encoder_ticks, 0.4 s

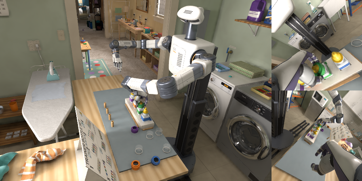R joints 33 71 -29 94 111 -88 -76, 451 -387 227, 0 0 -100, 0 100 0, 16, tips 15 25 124, 15 69 126, 6 43 74, -10 40 66, -22 39 59. L joints 79 20 -102 87 116 -86 -116, 410 44 126, 0 -5 -100, 100 3 0, 42, tips 15 -17 124, 24 -73 125, 6 -74 126, -11 -42 56, -22 -42 51. Torso joints 830. Base. Camera 849 1027 866, -32 -80 -50, -94 35 4
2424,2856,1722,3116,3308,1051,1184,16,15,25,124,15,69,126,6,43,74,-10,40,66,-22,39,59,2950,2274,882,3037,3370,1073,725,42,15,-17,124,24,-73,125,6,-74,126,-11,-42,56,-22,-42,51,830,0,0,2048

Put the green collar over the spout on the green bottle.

2424,2857,1723,3118,3308,1051,1185,16,15,25,124,15,68,126,6,43,74,-10,40,66,-21,39,58,2996,2137,806,3036,3235,895,329,27,16,-35,121,23,-65,123,6,-65,123,-11,-43,56,-22,-42,51,829,0,0,2048
